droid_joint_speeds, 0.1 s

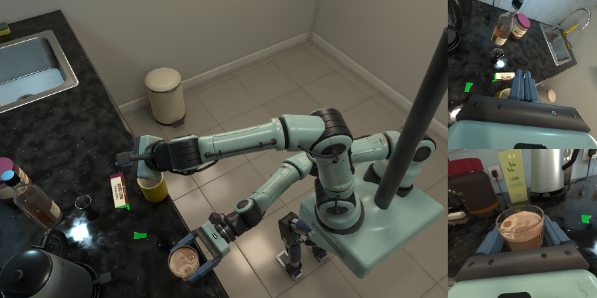R joints -62 104 72 42 42 -11 50, -1 646 50, -9 99 -14, 100 9 0, 79. L joints 52 -8 -13 83 41 39 160, 232 670 267, 67 50 -55, 74 -49 45, 5. Torso joints 268. Camera -287 695 910, 52 -32 -79, -53 -85 0

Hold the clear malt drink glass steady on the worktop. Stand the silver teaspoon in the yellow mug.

[0.00, 0.00, -0.01, 0.00, 0.01, 0.00, 0.00, 0.20, -0.01, 0.01, 0.02, 0.01, -0.02, -0.03, 0.02, 1.00, 0.000]
